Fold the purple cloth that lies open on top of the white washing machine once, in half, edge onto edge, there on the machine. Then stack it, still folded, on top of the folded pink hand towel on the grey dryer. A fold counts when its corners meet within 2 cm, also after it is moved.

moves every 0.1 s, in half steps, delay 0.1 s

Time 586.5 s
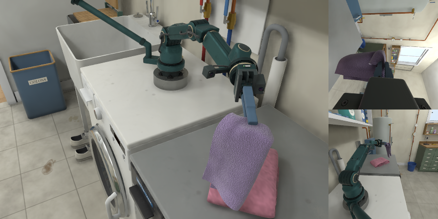C536 R540582354490517402494401484007

hold
hold
hold
hold
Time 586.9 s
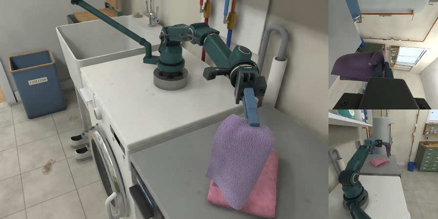C536 R540582354491515402495401485007

hold
hold
hold
hold
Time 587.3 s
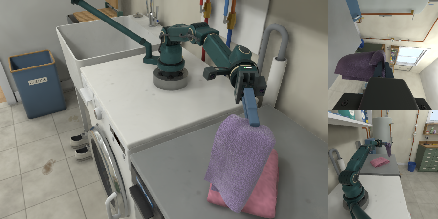C536 R540582354491515402495401485007

hold
hold
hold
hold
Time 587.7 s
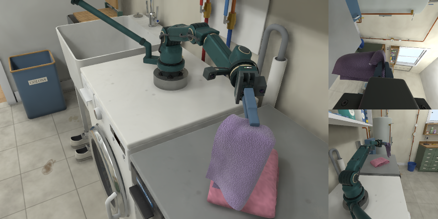C536 R540582354491515402495401485007

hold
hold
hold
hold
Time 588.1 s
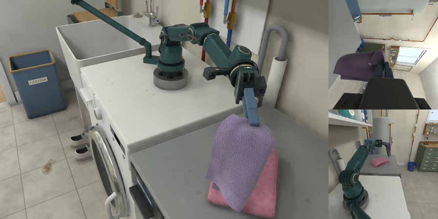C536 R540582354491515402495401485007

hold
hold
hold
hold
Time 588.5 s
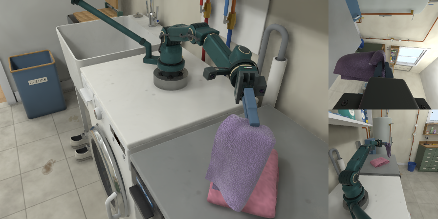C536 R540582354491515402495401485007

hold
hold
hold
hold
R503502496496498502500
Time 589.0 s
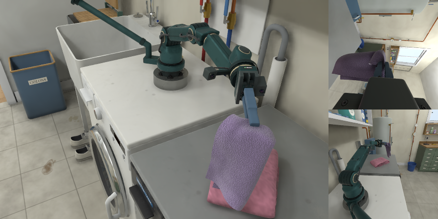C536 R540582354491515402495401485007

R506506490493496504500
R509514482487496504500
R512520479485494505500
R509530482487496504500
